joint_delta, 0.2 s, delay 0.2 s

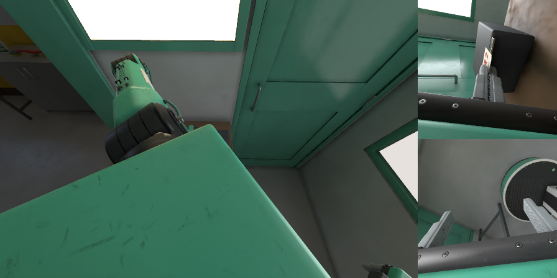R joints 29 51 -48 124 -124 100 -44, 430 -252 180, -1 0 -100, -98 -17 1, 110. L joints 20 83 -99 89 60 62 -90, 338 519 78, 82 -50 -26, -22 13 -97, 1. Torso joints 823. Base. Head 60 54. Camera 91 66 784, 29 50 -82, 87 -50 0

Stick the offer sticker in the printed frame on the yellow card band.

R499501500501499499500500 L487477500468503566498499 B500500500
